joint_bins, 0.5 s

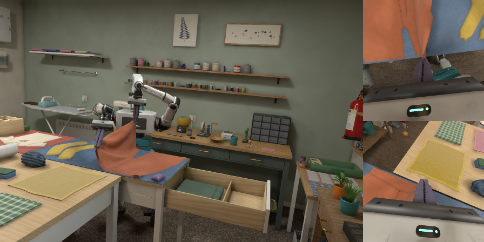R joints 115 1 -116 36 -80 61 -141, 772 -92 281, 68 -2 -74, -4 -100 -1, 4. L joints 134 19 -85 85 129 -107 58, 364 49 373, 5 -4 -100, -29 -96 2, 4. Torso joints 194. Base. Camera 2230 399 724, -99 0 -17, -2 100 8

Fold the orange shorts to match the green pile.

128 119 129 118 126 125 125 0 134 157 118 131 131 127 100 1 128 128 128 128
